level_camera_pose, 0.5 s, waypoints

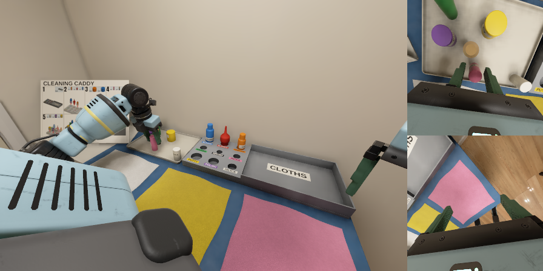R 284 203 131, 0 100 0, 57 0 -82, 110. L -216 351 576, 10 97 20, 90 0 -44, 42. Base. Head 55 30. Camera 407, 0 50 87, 100 0 0
R571551283500600500557500418110 L446588394510597520590500456042 B500500500 E500500

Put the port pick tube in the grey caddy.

L446588394510597520590500456030
